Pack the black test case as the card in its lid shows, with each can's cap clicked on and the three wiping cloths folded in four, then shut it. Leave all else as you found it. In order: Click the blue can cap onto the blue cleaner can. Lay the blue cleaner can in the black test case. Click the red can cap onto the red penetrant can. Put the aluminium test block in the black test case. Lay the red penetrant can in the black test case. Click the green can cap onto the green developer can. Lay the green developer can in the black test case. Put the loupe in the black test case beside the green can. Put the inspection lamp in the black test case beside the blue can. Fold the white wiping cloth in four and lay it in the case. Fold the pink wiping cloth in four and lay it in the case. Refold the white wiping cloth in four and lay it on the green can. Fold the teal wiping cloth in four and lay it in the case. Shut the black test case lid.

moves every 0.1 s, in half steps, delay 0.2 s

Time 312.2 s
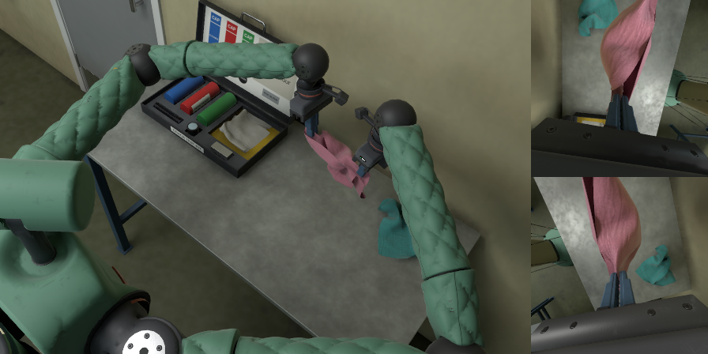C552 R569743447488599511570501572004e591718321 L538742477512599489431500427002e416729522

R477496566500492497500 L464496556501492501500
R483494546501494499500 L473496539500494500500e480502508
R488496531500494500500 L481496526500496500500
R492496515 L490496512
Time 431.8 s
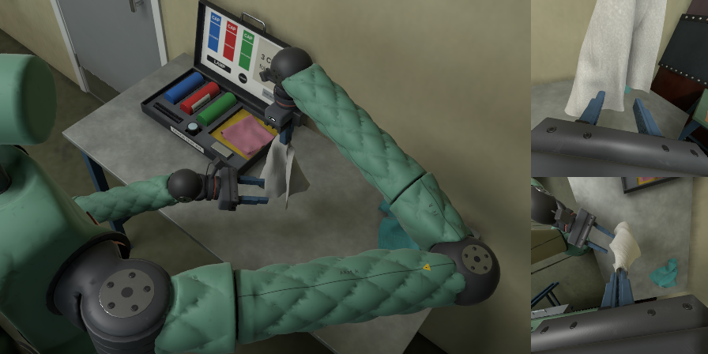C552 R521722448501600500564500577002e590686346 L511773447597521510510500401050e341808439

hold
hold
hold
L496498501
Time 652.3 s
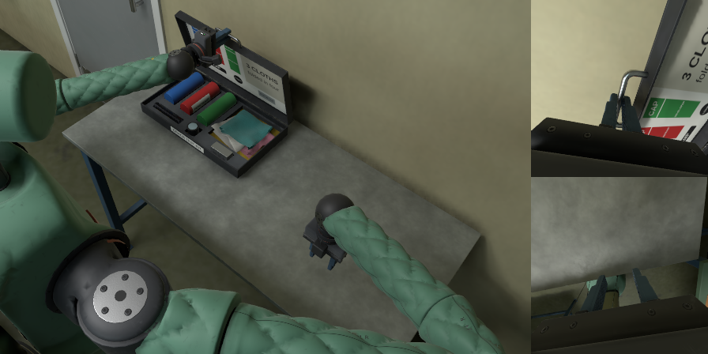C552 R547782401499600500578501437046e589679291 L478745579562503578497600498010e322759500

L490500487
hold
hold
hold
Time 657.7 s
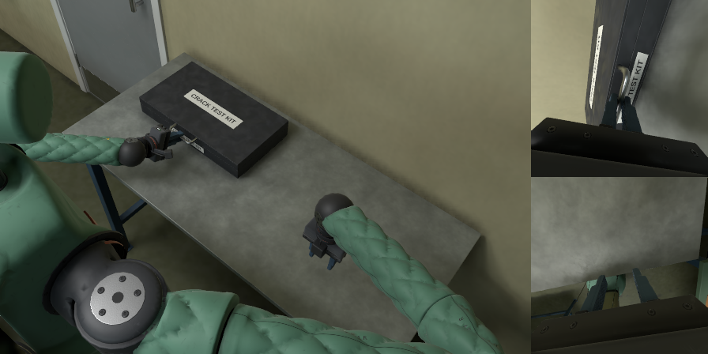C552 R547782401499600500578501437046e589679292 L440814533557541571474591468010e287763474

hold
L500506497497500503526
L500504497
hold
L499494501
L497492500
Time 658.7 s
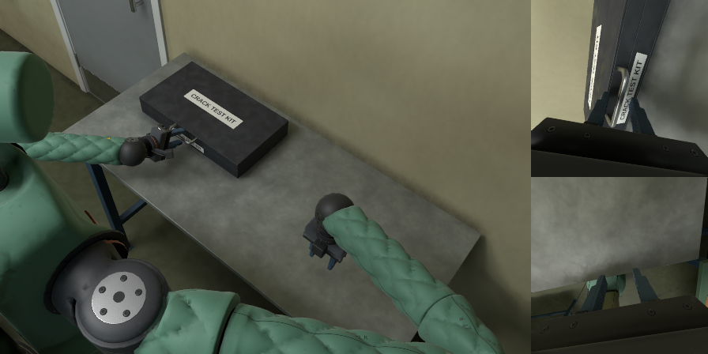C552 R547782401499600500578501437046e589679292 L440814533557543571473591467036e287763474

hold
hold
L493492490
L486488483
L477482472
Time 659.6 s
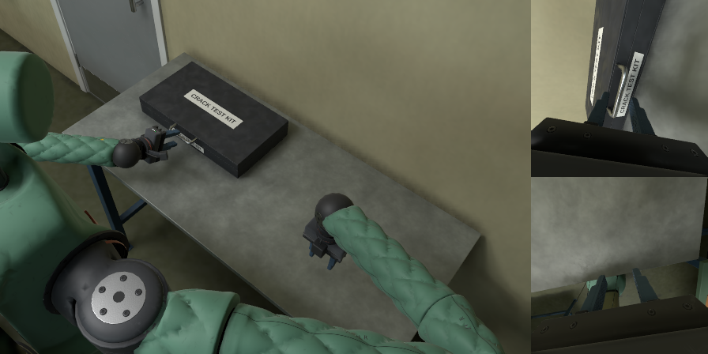C552 R547782401499600500578501437046e589679292 L435810526557543570473591467036e280757473

L469448461e471456510
L471444467
L474442470
L475444471
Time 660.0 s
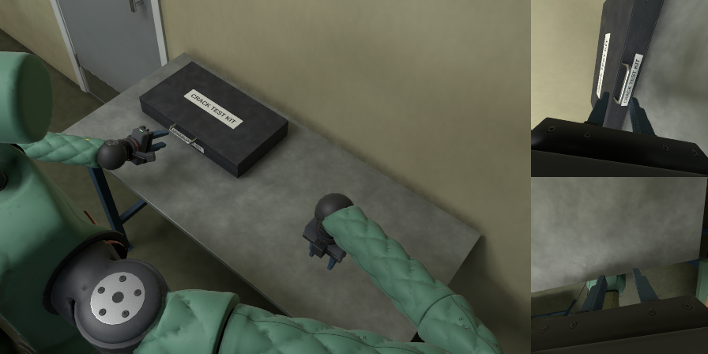C552 R547782401499600500578501437046e589679292 L428800518557543570473591467036e273748474

L480452475
L485464481
L490474487
L493484493
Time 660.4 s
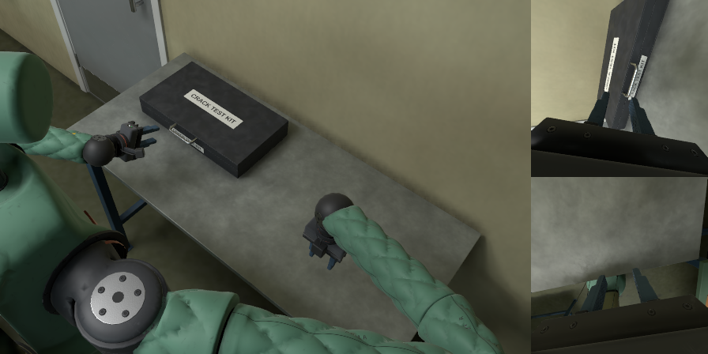C552 R547782401499600500578501437046e589679292 L423790512557543570473590467036e269739476

hold
hold
hold
hold
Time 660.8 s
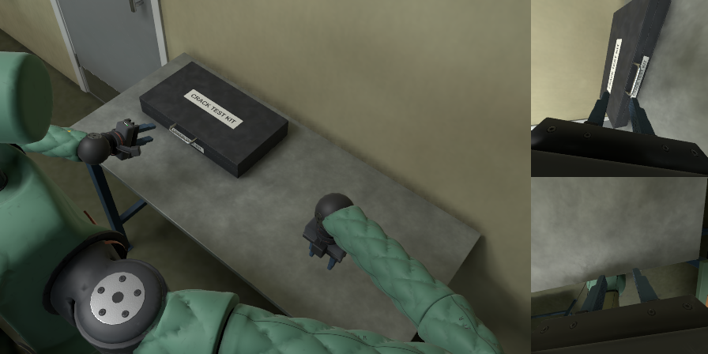C552 R547782401499600500578501437046e589679292 L422787511557543571473590467036e268737476

hold
hold
hold
hold
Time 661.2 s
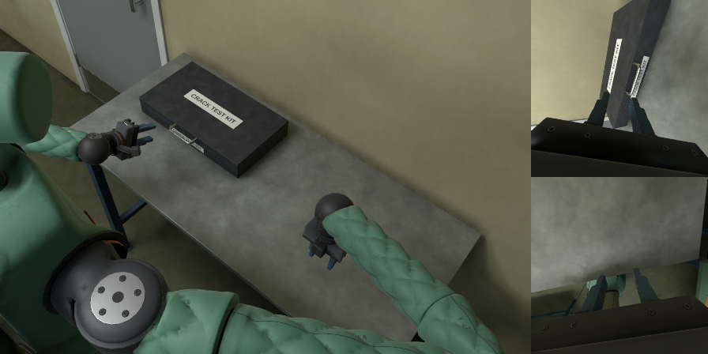C552 R547782401499600500578501437046e589679292 L422787512557543571473591467036e268737476

hold
hold
hold
hold
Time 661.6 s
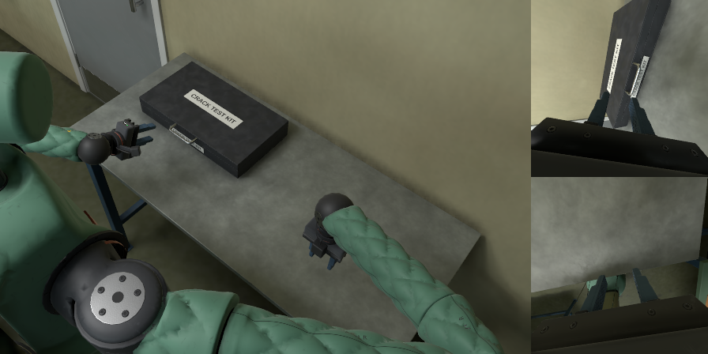C552 R547782401499600500578501437046e589679292 L422788512557543571473591467036e268737476

done
